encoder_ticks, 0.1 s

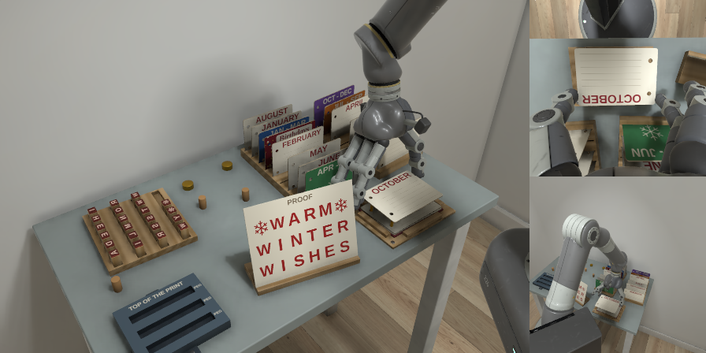R joints 58 25 -5 117 -15 61 -113, 246 -359 66, -13 21 -97, 83 55 1, 133, tips 0 -80 177, 30 112 166, 0 76 179, -30 111 167. Torso joints 699. Base. Camera 445 464 692, 5 -80 -60, -100 -4 -2
2708,2330,1996,3382,1874,2740,761,133,0,-80,177,30,112,166,0,76,179,-30,111,167,699,0,0,2048

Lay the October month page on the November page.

2711,2330,1996,3381,1874,2740,756,119,0,-78,177,30,112,166,0,73,179,-30,111,167,699,0,0,2048
